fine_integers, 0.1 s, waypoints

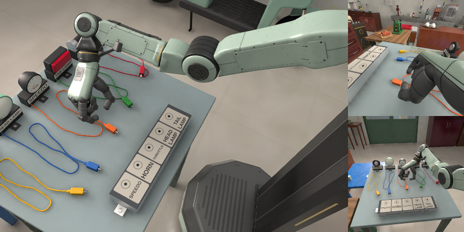R 650 84 54, -47 16 -87, 32 95 0, 17, tips 22 31 129, 23 82 130, 8 52 90, -13 49 80. Base. Camera 407 545 827, 3 -56 -83, -96 -24 13
64956,8369,5438,-4233,-25888,-1147,1665,2245,3140,12854,2295,8190,13005,779,5241,8983,-1350,4861,8000,0,0,0

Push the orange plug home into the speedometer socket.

63658,9202,3373,-4481,-25919,-1123,1779,2248,3093,12932,2291,8205,13011,777,5240,9044,-1352,4861,8012,17,0,10
